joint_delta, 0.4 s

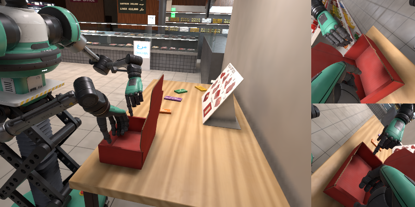R joints 17 31 -15 114 65 -88 -57, 418 -136 125, 15 0 -99, 5 100 1, 31, tips 15 24 124, 21 70 126, 4 70 125, -13 71 122, -27 72 109. L joints 29 41 -34 114 66 -76 -49, 428 108 125, 21 6 -98, -3 100 6, 72, tips 15 13 123, 16 -105 124, 6 -43 74, -10 -40 68, -22 -39 61. Torso joints 302. Base. Camera 649 -660 487, -15 91 -39, 98 18 4

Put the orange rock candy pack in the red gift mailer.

R502499497502498499504499t500500500i500500499m500500500r500500500l500500500 L497503503501503502497501t501500501i500500500m500500500r500500499l500500499 B498519485
